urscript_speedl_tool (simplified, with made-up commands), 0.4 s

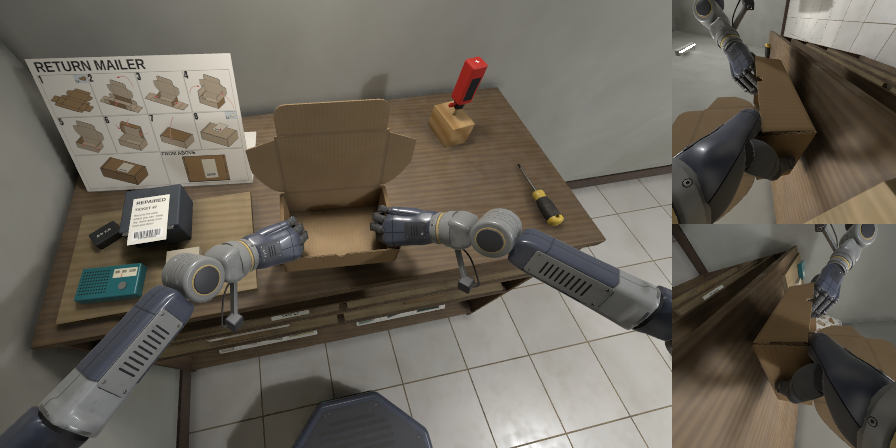R 125 593 332, -18 76 62, -98 -8 -18, 6, tips 11 34 125, 21 54 124, 4 55 124, -13 55 121, -27 57 109. L -94 590 296, -3 76 65, -99 9 -14, 10, tips 15 -32 125, 21 -57 124, 4 -57 124, -12 -57 121, -27 -59 109. Base. Camera 1473, 2 87 50, 100 -2 0

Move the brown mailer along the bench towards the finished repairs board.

right: speedl(in_tool([0.000, 0.004, -0.001, 0.00, 0.00, 0.00]), a=5)
right: rq_move(255)
right: set_thumb([0.000, 0.000, 0.000])
right: set_index([0.000, 0.000, 0.000])
right: set_middle([0.000, 0.000, 0.000])
right: set_ring([0.000, 0.000, 0.000])
right: set_little([0.000, 0.000, 0.000])
left: speedl(in_tool([0.000, 0.004, -0.001, 0.00, 0.00, 0.00]), a=5)
left: rq_move(255)
left: set_thumb([0.000, 0.000, 0.000])
left: set_index([0.000, 0.000, 0.000])
left: set_middle([0.000, 0.000, 0.000])
left: set_ring([0.000, 0.000, 0.000])
left: set_little([0.000, 0.000, 0.000])
set_base([0.000, 0.000, 0.002])
